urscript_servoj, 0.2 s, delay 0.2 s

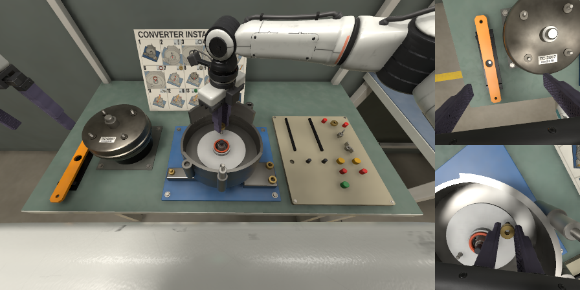R joints 94 12 -99 82 95 -83 22, 481 -13 107, 0 0 -100, 73 -68 0, 24. L joints 76 78 -58 104 92 -108 25, 399 436 213, 0 0 -100, -1 -100 0, 128. Torso joints 336. Base. Head 0 57. Camera 140 0 517, 54 0 -84, 0 -100 0
servoj([1.6351, 0.2039, -1.7255, 1.4246, 1.6541, -1.4418, 0.3852]) # right
rq_move(206) # right
servoj([1.3273, 1.3534, -1.0142, 1.8070, 1.5978, -1.8913, 0.4349]) # left
rq_move(0) # left
set_torso([0.336])
set_base([0.000, 0.000, 0.0000])
set_head([-0.0016, 0.9998])

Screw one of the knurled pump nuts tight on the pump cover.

servoj([1.6241, 0.2046, -1.7303, 1.4236, 1.6448, -1.4337, 0.3846]) # right
rq_move(225) # right
set_head([0.0005, 0.9994])
